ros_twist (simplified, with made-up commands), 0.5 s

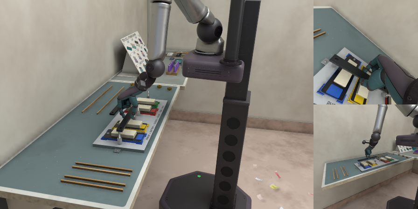R 318 352 91, 0 0 -100, 99 13 0, 10, tips 15 28 124, 15 62 126, 7 45 62, -10 43 56, -22 42 50. Base. Camera -136 1280 573, 30 -87 -39, -94 -33 1

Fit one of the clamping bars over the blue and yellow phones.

twist: {linear: {x: 0.004, y: 0.002, z: -0.013}, angular: {x: 0.00, y: 0.00, z: -0.06}}
gripper: {position: 0.000}
thumb: {thumb_x: 0.000, thumb_y: 0.000, thumb_z: 0.000}
index: {index_x: 0.000, index_y: 0.000, index_z: 0.000}
middle: {middle_x: 0.000, middle_y: 0.000, middle_z: 0.000}
ring: {ring_x: 0.000, ring_y: 0.000, ring_z: 0.000}
little: {little_x: 0.000, little_y: 0.000, little_z: 0.000}
cmd_vel: {linear: {x: 0.000, y: 0.000}, angular: {z: 0.000}}
